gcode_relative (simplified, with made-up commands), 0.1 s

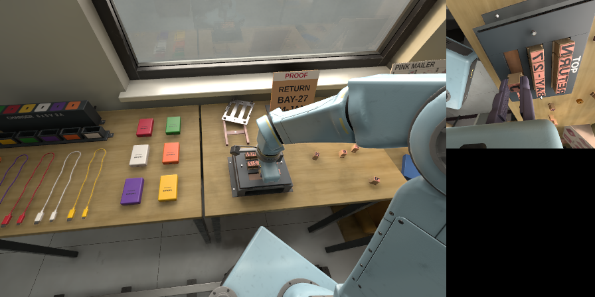R 298 308 106, 1 0 -100, 73 69 1, 18. Base. Camera -4 229 628, 45 35 -82, 62 -78 0

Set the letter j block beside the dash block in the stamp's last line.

G91 G1 X-0.1 Y-0.2 Z-4.7 A0.0 B0.0 C0.0 S12.4
